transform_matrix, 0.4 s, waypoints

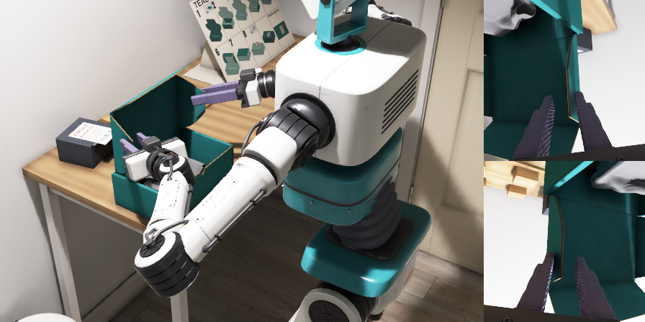R 488 -84 212, 87 43 -25, -42 90 7, 30. L 492 166 212, 86 -46 -25, 45 89 -7, 30. Base. Camera -460 1179 1106, 45 -69 -57, -84 -54 0
right matrix: -0.260 -0.424 0.868 0.488 -0.042 0.903 0.428 -0.084 -0.965 0.075 -0.252 0.212; gripper: 0.030
left matrix: -0.252 0.453 0.855 0.492 0.050 0.889 -0.456 0.166 -0.966 -0.072 -0.247 0.212; gripper: 0.030
base: 0.000 0.000 0.000

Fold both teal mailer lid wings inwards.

right matrix: -0.263 -0.449 0.854 0.485 0.004 0.884 0.467 -0.074 -0.965 0.126 -0.231 0.212; gripper: 0.032
left matrix: -0.262 0.470 0.843 0.490 0.000 0.873 -0.487 0.154 -0.965 -0.128 -0.229 0.213; gripper: 0.034
